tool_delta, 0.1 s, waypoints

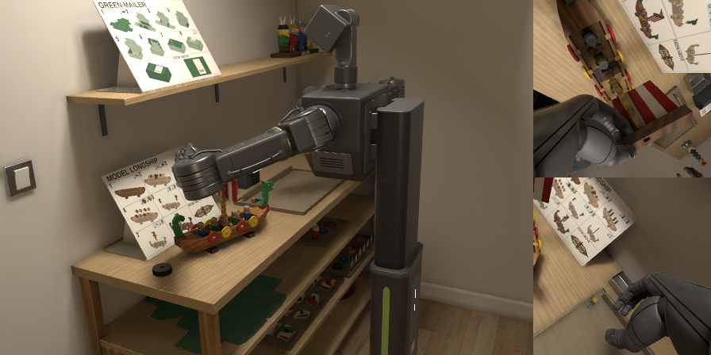R 60 482 1909, 0 100 -1, -97 0 23, 25, tips 12 21 105, 19 58 106, 5 58 106, -8 34 55, -18 33 50. L -155 480 1583, 48 -4 87, -3 -100 -3, 9, tips 12 -28 105, 21 -49 105, 5 -50 105, -9 -36 47, -18 -35 43. Base. Camera 1574, -1 30 95, 100 4 0

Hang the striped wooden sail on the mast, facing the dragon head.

R500500500500500500501t500499500i500500500r500500500l500500498 L500496500500500500491t502482493i496511495m500507497r500500500l501501501 B500500500
